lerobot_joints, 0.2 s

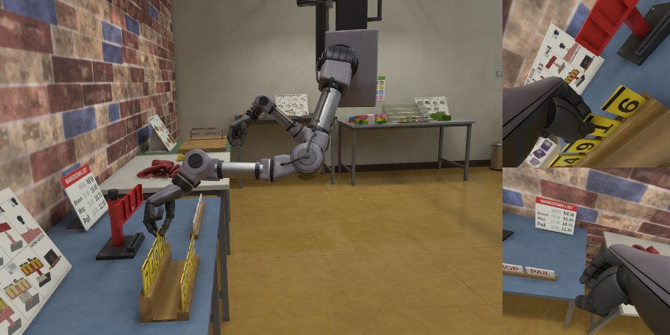R joints 11 10 122 25 -92 20, 500 -232 263, 0 37 -93, 100 -1 -1, 20, tips 15 29 125, 22 64 125, 5 64 125, -11 40 66, -27 38 59. L joints 11 31 79 4 -54 11, 526 581 137, -3 35 -94, -97 -25 -6, 0, tips 15 -39 124, 21 -53 125, 5 -53 125, -11 -40 62, -27 -38 56. Torso joints 549. Base. Camera 15 1622 551, 22 -95 -21, -98 -22 -3
{"right_j1.pos": 10.6, "right_j2.pos": 9.6, "right_j3.pos": 122.4, "right_j4.pos": 25.3, "right_j5.pos": -92.0, "right_j6.pos": 20.1, "right_grip.pos": 21, "right_thumb_x.pos": 14.8, "right_thumb_y.pos": 29.2, "right_thumb_z.pos": 124.6, "right_index_x.pos": 22.0, "right_index_y.pos": 64.5, "right_index_z.pos": 125.4, "right_middle_x.pos": 5.0, "right_middle_y.pos": 64.4, "right_middle_z.pos": 125.2, "right_ring_x.pos": -11.3, "right_ring_y.pos": 40.2, "right_ring_z.pos": 65.8, "right_little_x.pos": -27.0, "right_little_y.pos": 37.6, "right_little_z.pos": 59.3, "left_j1.pos": 10.9, "left_j2.pos": 31.1, "left_j3.pos": 79.1, "left_j4.pos": 3.7, "left_j5.pos": -54.5, "left_j6.pos": 10.9, "left_grip.pos": 0, "left_thumb_x.pos": 14.7, "left_thumb_y.pos": -39.0, "left_thumb_z.pos": 124.2, "left_index_x.pos": 20.9, "left_index_y.pos": -52.9, "left_index_z.pos": 125.1, "left_middle_x.pos": 5.0, "left_middle_y.pos": -53.0, "left_middle_z.pos": 125.2, "left_ring_x.pos": -11.4, "left_ring_y.pos": -40.2, "left_ring_z.pos": 62.3, "left_little_x.pos": -27.1, "left_little_y.pos": -37.6, "left_little_z.pos": 56.3, "t1.pos": 548.9, "forward.pos": 0.0, "left.pos": 0.0, "turn_left.pos": 0.0}

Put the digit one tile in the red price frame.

{"right_j1.pos": 10.7, "right_j2.pos": 9.6, "right_j3.pos": 122.2, "right_j4.pos": 25.3, "right_j5.pos": -92.0, "right_j6.pos": 20.0, "right_grip.pos": 21, "right_thumb_x.pos": 15.4, "right_thumb_y.pos": 29.0, "right_thumb_z.pos": 124.5, "right_index_x.pos": 22.3, "right_index_y.pos": 64.5, "right_index_z.pos": 125.4, "right_middle_x.pos": 5.0, "right_middle_y.pos": 64.5, "right_middle_z.pos": 125.2, "right_ring_x.pos": -11.4, "right_ring_y.pos": 39.7, "right_ring_z.pos": 65.4, "right_little_x.pos": -27.1, "right_little_y.pos": 37.6, "right_little_z.pos": 59.6, "left_j1.pos": 14.2, "left_j2.pos": 32.1, "left_j3.pos": 80.2, "left_j4.pos": 5.5, "left_j5.pos": -58.5, "left_j6.pos": 9.0, "left_grip.pos": 0, "left_thumb_x.pos": 16.8, "left_thumb_y.pos": -56.1, "left_thumb_z.pos": 118.3, "left_index_x.pos": 19.9, "left_index_y.pos": -44.1, "left_index_z.pos": 121.6, "left_middle_x.pos": 5.0, "left_middle_y.pos": -45.2, "left_middle_z.pos": 120.8, "left_ring_x.pos": -11.4, "left_ring_y.pos": -40.2, "left_ring_z.pos": 59.3, "left_little_x.pos": -27.1, "left_little_y.pos": -37.6, "left_little_z.pos": 54.3, "t1.pos": 549.0, "forward.pos": 0.2, "left.pos": 0.2, "turn_left.pos": 0.0}
